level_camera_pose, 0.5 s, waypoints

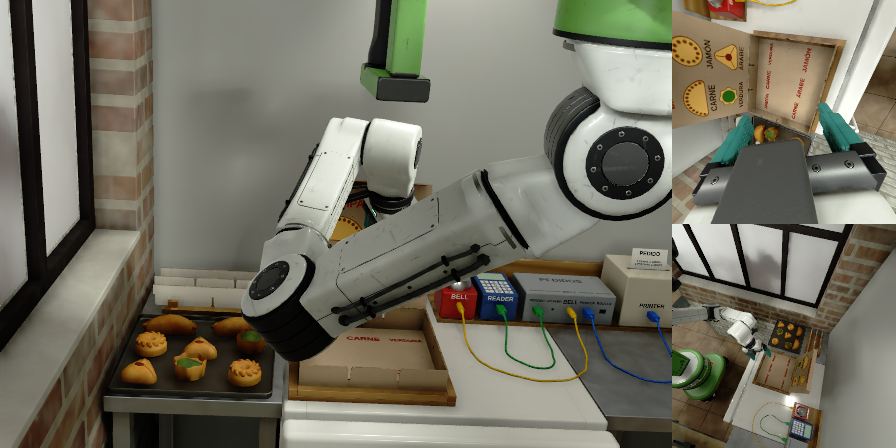R 114 446 1145, 6 91 42, 38 37 -85, 94. Base. Camera 696, 2 33 94, 100 -7 0
R528612536506591542538537415094 B500500500

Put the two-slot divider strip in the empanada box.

B586523536
